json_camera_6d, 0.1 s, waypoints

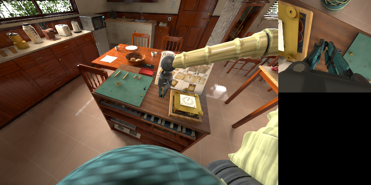R 165 8 665, 1 71 70, -96 -20 22, 13. Base. Camera 606, 0 -70 -71
{"arm": {"position": [0.165, 0.008, 0.665], "rotation": [-0.296, 0.676, -0.675, -0.955, -0.199, 0.220], "gripper": 0.013}, "base": [0.000, 0.000, 0.000]}

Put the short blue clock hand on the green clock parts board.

{"arm": {"position": [0.065, 0.014, 0.701], "rotation": [-0.291, 0.677, -0.676, -0.957, -0.204, 0.207], "gripper": 0.009}, "base": [0.000, 0.000, 0.000]}
